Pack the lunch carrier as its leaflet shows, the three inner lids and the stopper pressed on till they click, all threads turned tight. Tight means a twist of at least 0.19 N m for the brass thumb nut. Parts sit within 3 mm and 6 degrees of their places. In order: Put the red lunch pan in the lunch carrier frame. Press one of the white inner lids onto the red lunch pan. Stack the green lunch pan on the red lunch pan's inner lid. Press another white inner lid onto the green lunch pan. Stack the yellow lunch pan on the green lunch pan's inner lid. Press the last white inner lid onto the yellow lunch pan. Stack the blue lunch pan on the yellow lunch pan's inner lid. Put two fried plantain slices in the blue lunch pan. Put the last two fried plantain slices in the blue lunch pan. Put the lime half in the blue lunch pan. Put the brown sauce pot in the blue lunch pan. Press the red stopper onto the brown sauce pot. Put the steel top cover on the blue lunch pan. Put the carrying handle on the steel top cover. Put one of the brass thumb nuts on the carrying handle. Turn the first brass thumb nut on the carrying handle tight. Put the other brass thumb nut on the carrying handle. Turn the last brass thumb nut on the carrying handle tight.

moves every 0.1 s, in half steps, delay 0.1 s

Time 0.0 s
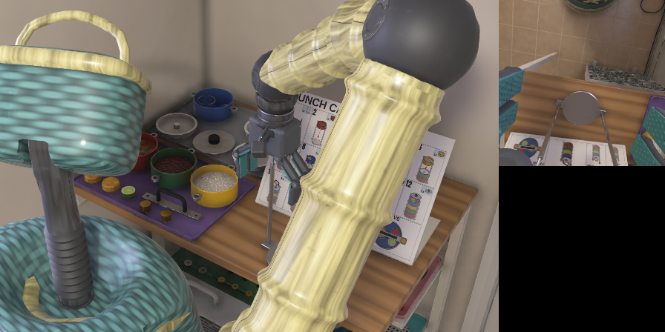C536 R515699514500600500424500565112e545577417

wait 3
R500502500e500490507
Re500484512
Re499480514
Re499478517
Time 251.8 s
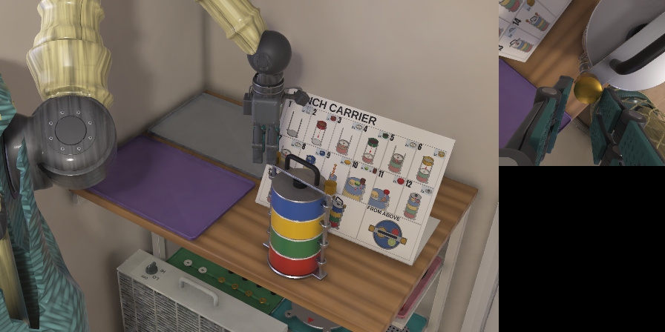C536 R513713561500600500496500400031e427573583

R506500483499394498500e559444451
R504500491499442498491e532468472
R496498505500528500500e480516514
R490500515500586500500
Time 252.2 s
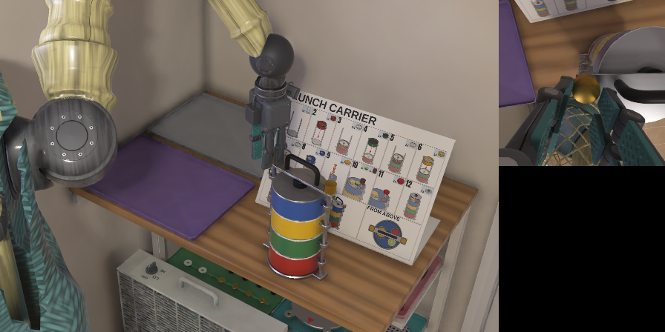C536 R514713558500600500546500411025e437563575

R494500517500604500500
R499500517501604502500
R502500515501604502500
R505500513500604500500
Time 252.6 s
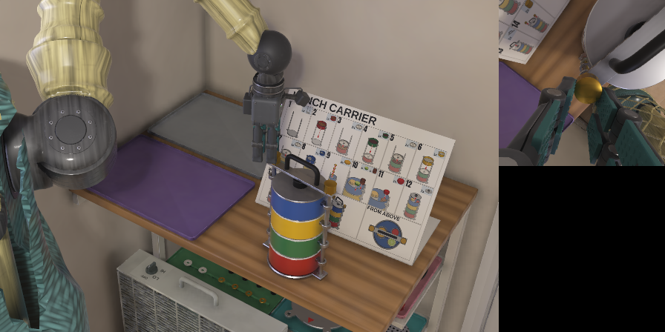C536 R513713562500600500473500404025e426574584

R507500512500604500500
R511500510500604500500
R513500506501604502500e489542525
R514502503500604500500e493538523
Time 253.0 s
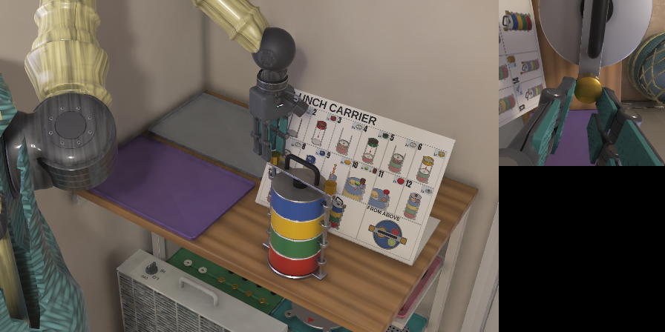C536 R516713565500600500409500458025e419587592

R514502501500604500500e496540524
R515502498500606500500
R513502495500598500506
R501502495500528500500
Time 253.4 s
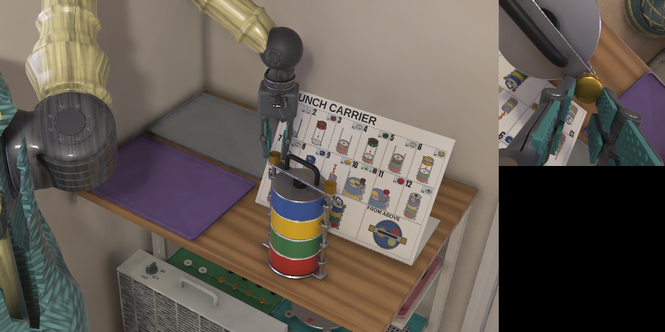C536 R519713566500600500403500523024e419594596

R487502498500446500500
R483498499502406499500
R482496497501398497500
R484498496499398498500
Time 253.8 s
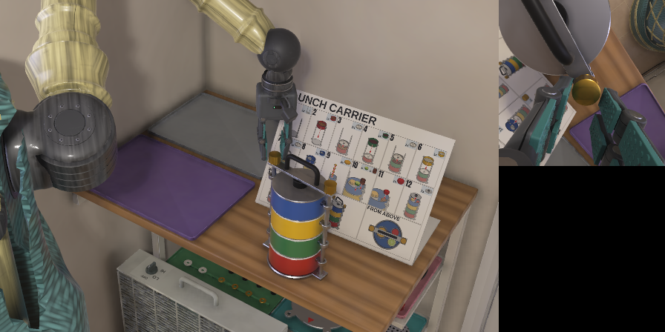C536 R517713565500600500401500486031e419592595

R485500495499398498500e512456474
R488498491500398500500e519450470
R489498486500398500500e522452471
R490498483499398498500e525452468
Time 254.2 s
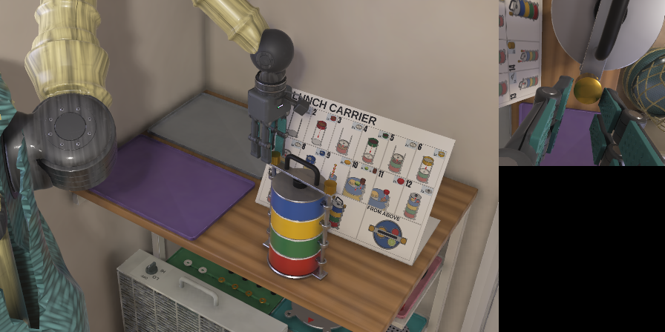C536 R514713564500600500439500421031e421582589

R492498484499398498500
R497498483499398498500
R501498483500396500500
R504498484500394500500e556444453
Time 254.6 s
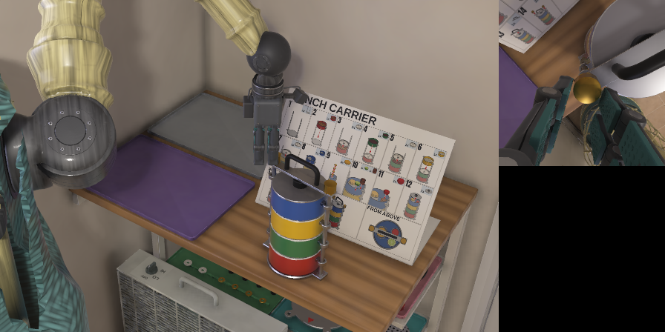C536 R513713560500600500511500401031e428572582

R504500488500428500491e542460465
R498498501500510500500e493506504
R494498513500576500500e453542538
R495500519497602499500e444556547
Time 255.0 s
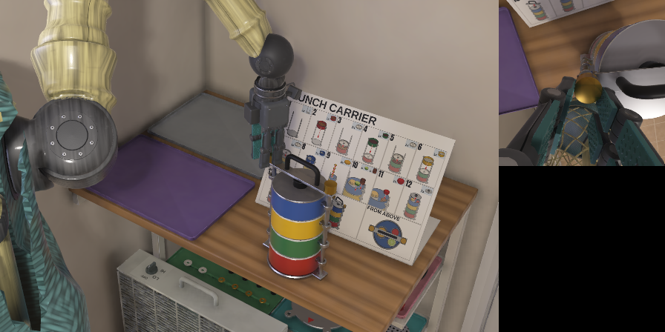C536 R513713560500600500525501403025e431568579

R499500517500606500500e450556544
R502500515501604502500e458554539
R507500515500604500500e465552535
R507500512500604500500e473552533
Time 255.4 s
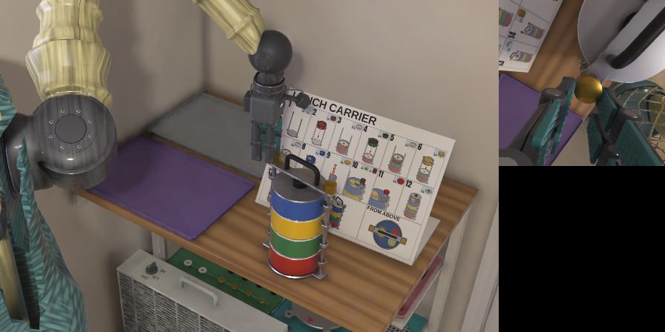C536 R514713563499600500459500409025e424577586

R511500510500604500500e479550531
R513500506500604500500
R514500503500604500500
R514500501500604500500
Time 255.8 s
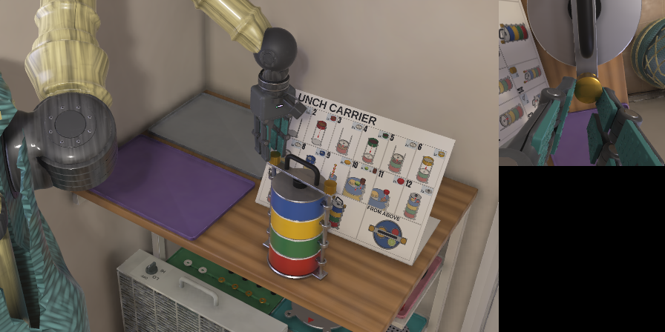C536 R516713565500600500407500463025e419587592

R515502498500606500500
R515502493500606500500
R509502492500576500500
R501502495500534500500
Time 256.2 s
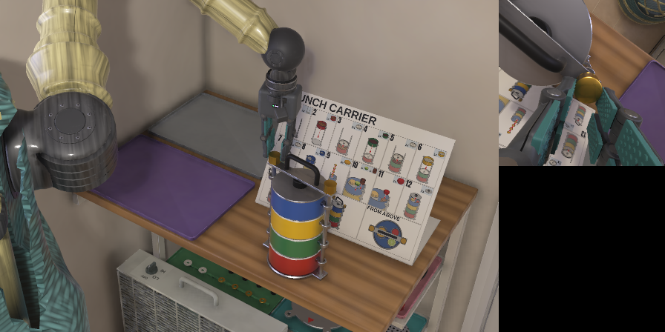C536 R520713565500600500407500537025e419596597

hold
hold
R490502499500456500510
R481502500499412498506
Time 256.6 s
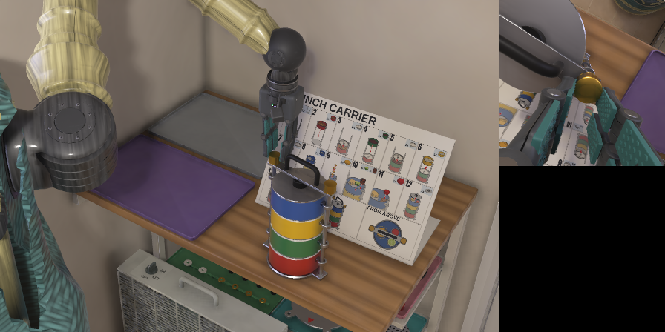C536 R520713565500600500409500540025e419597598

R478500499499396498500
R482496497500396500500e504456476
R484498493500396500500e512452474
R486500492500398500500e511456475
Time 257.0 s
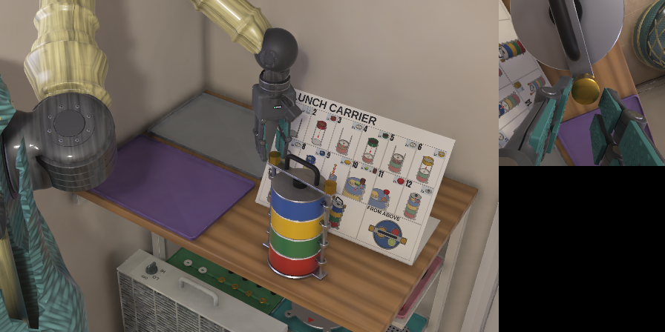C536 R516713565500600500406500465031e419590594

R487498489499398498500e512456474
R487498487499398498500
R491498485500398500500
R495498484500398500500
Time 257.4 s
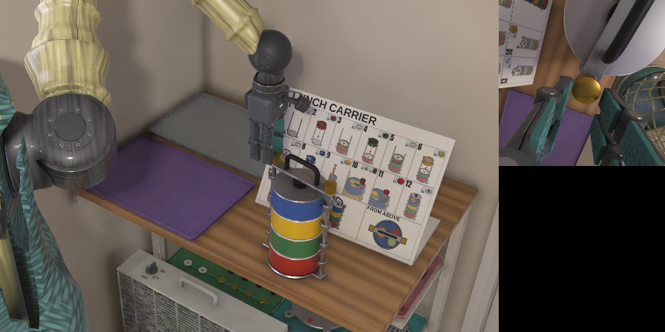C536 R513713563500600500457500410031e422580588

R498498485499398498500
R501498483499398498500e547446458
R503498482500396500500
R503498489500434500491
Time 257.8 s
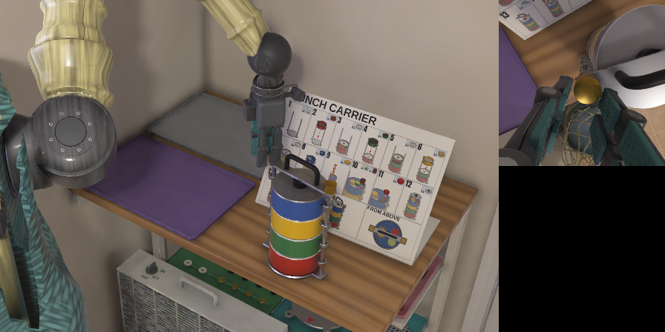C536 R513713559500600500532500405031e430570581

R499500503500518500500
R494500513500582500500
R494500517500602500500
R499500517500604500500
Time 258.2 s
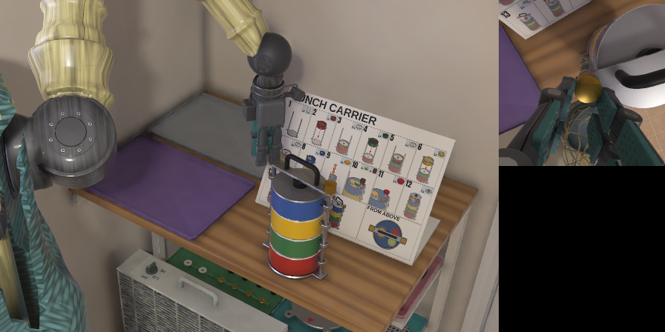C536 R513713560500600500513500401025e430570581

R502502515500604500500
R505502513500604500500
R509502511501604502500
R512502509501604502500
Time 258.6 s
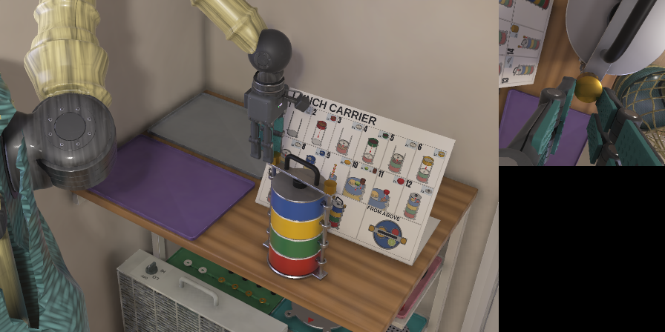C536 R514713564500600500441500419025e421581589

R513502506501606502500
R514502503500604500500
R513502499500604500500
R514502496500606500500
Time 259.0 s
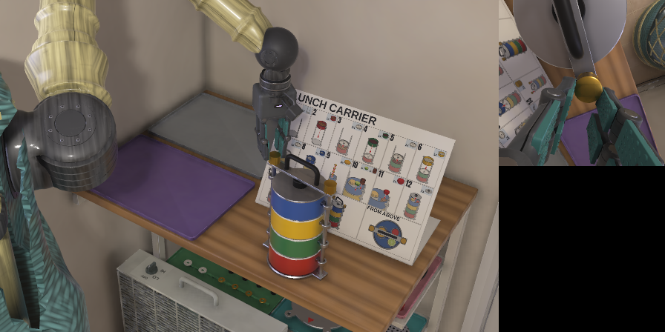C536 R517713566500600500401500483025e418591594

R514502492501602502506
R503502493500536500500
R490502499500452500500
R482500501499408498500e500466481
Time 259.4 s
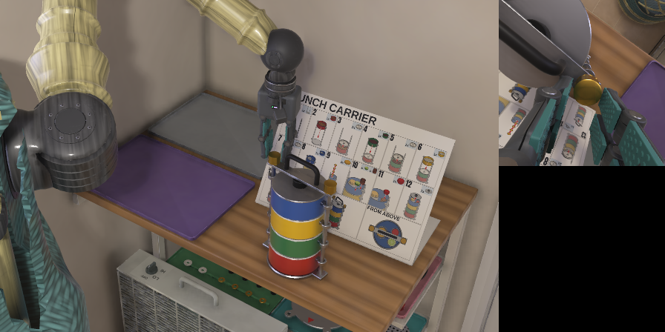C536 R519713565500600500403500525031e418597597

R483498499499398498500
R483498494499396498500
R484498493500398500500
R487498489500398500500
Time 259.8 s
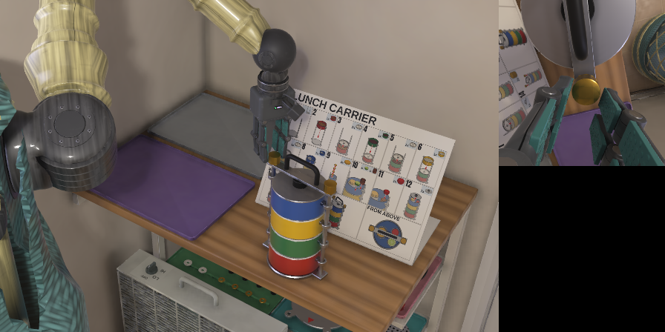C536 R515713565500600500413500451031e419589593

R489498486499398498500e520454472
R491498485499398498500e524452469
R493498485499398498500e530452468
R497500483500398500500e537452468
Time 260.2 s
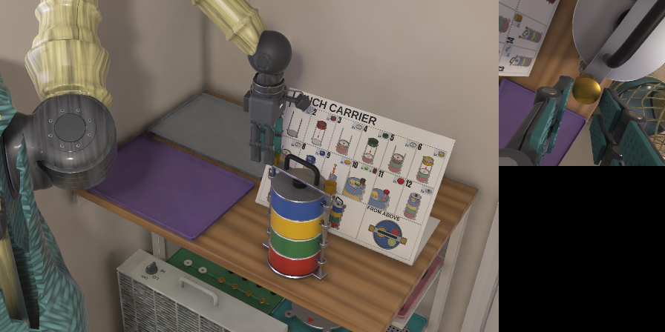C536 R513713562500600500471500404031e423579587

R501500483500398500500e546448463
R504498484499396498500e549446457
R503498486499418498485
R499498498500496500500
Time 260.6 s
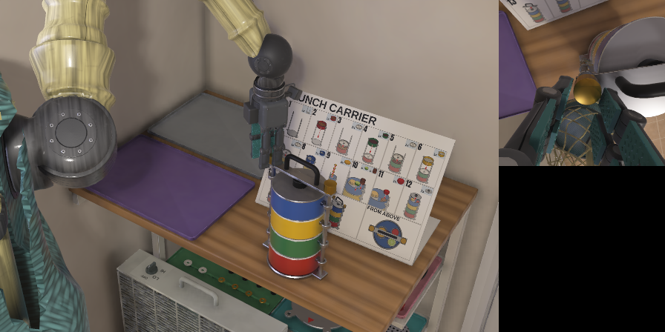C536 R514713558500600500550500413031e434566577

R495498510500566500500
R493500520498596501500
R495500519501600502500
R501500513501598502500
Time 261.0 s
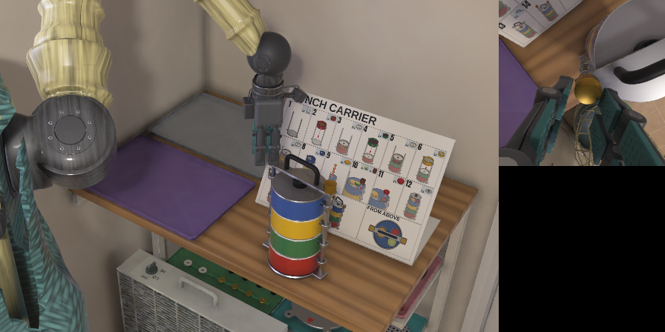C536 R513713561500600499501499400030e427573583

R505500513501598502500
R508502514500600500500
R511500510500600500500e484540524
R512502509500600500500e490536522
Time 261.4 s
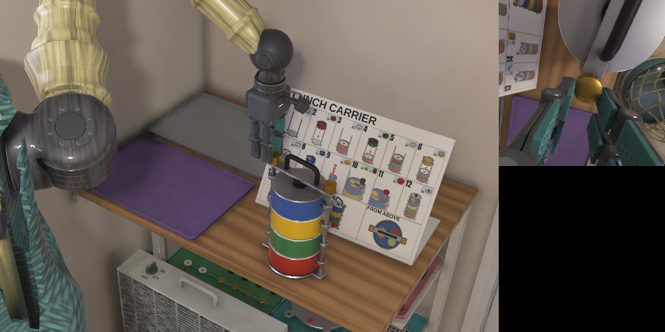C536 R514713564500600500433499426025e420584590

R512502504500586500500e495534519
R507500500502550499500e497520511
R501500497
hold
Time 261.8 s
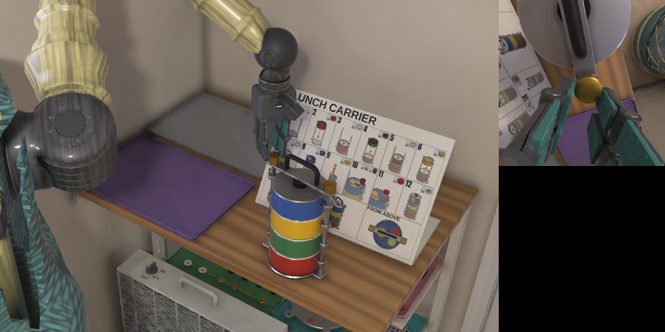C536 R516713566500600500405500467025e418590594

hold
R506502499500544500500
R513502499500588500500
R514502496500604500500
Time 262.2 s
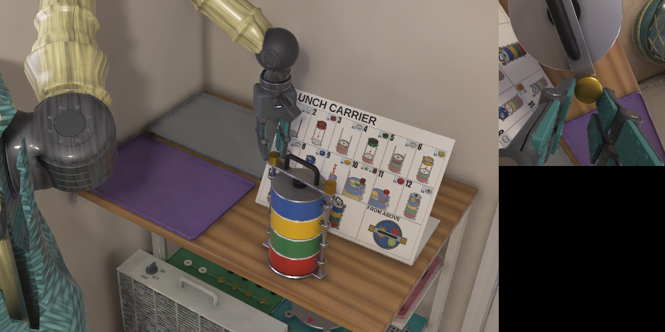C536 R517713566500600500401500489025e418591595

R513502495500596500500
R507502496500562500500
hold
hold
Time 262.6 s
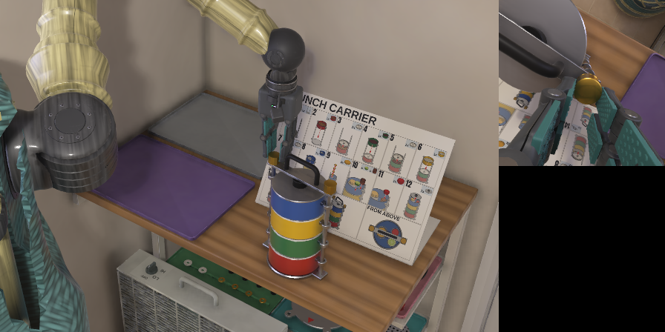C536 R520713565500600499409500542024e418598598

hold
R498500497501504502510
R498500497500504500506
R499500498500502500500
hold
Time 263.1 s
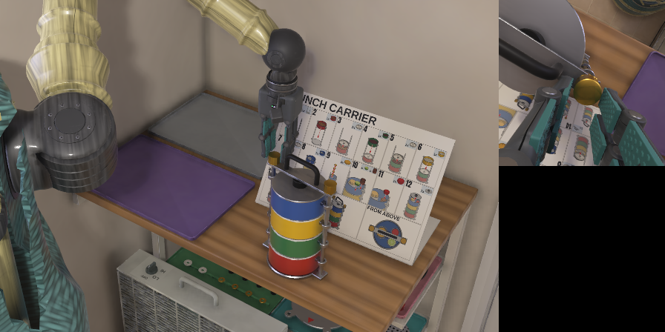C536 R520713565500600500410500544034e418599598

hold
hold
R497480499
R496454498500500500505
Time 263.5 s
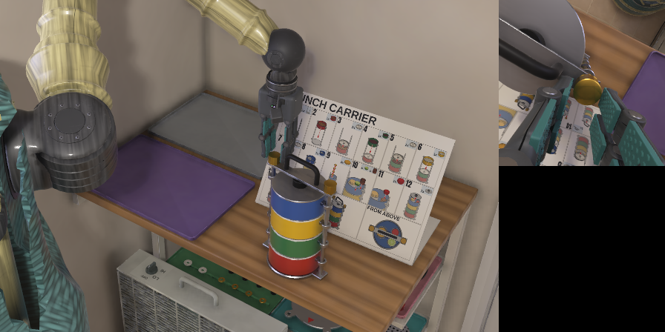C536 R520713565500600500410500544030e418598598

R489426490
R481408484500500500533
R472404477
R468410475500500500523
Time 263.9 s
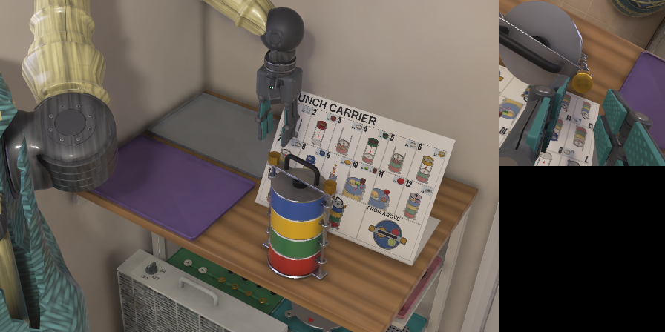C536 R518699563500600500410500544047e412591593

R473432479
R481456484
R492480491
hold
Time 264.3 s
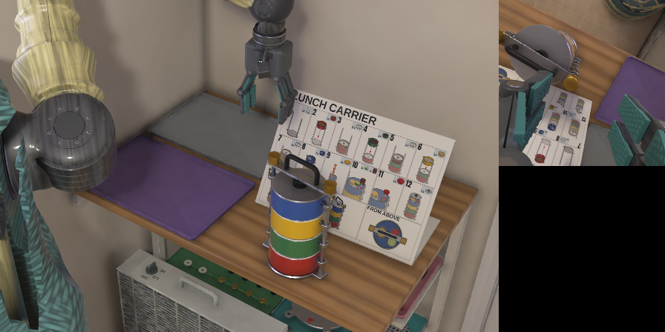C536 R512684559500600500410500544070e403584587

hold
hold
hold
hold
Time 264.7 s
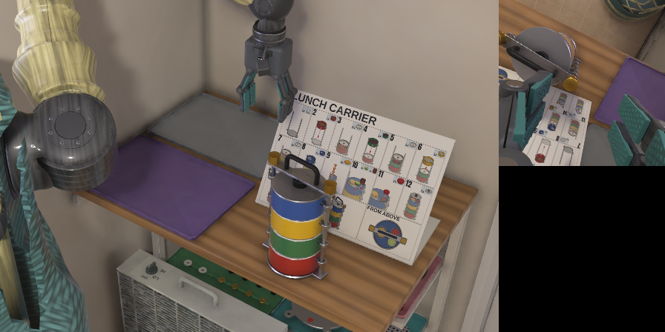C536 R512683559500600500410500544070e402584586

hold
hold
hold
hold
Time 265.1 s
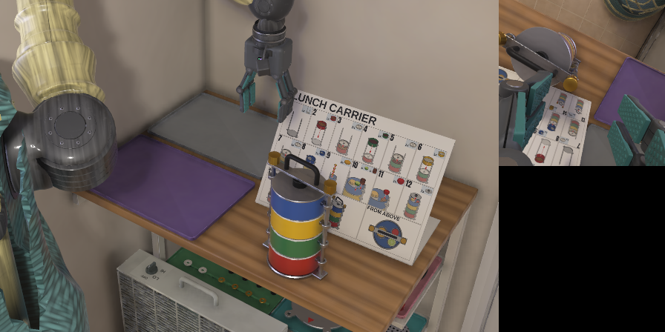C536 R512683559500600500410500544070e402584586

hold
hold
hold
hold
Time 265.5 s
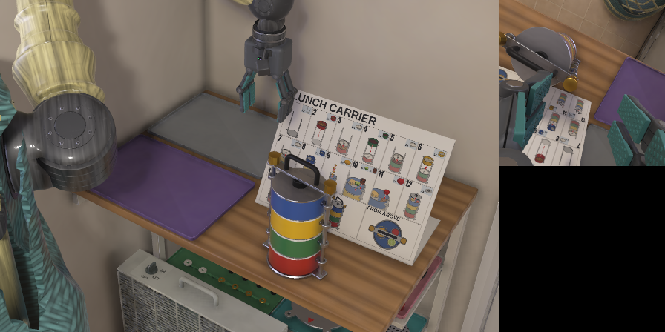C536 R512683559500600500410500544070e402584586

done
